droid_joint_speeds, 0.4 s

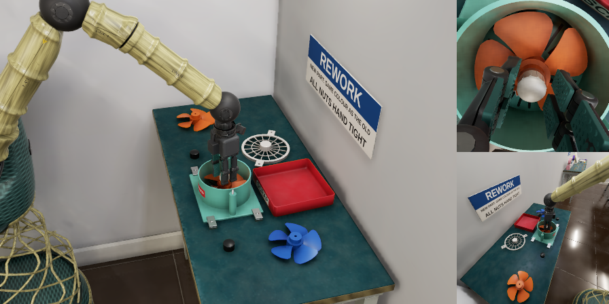R joints 147 3 -14 100 6 -48 153, 744 -370 82, -1 -1 -100, 18 -98 0, 37. Torso joints 462. Camera 319 -1510 1025, 29 76 -58, 93 -36 0

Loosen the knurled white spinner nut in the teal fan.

[0.01, 0.00, 0.00, 0.01, 0.00, 0.02, 0.00, 0.80, 0.000]
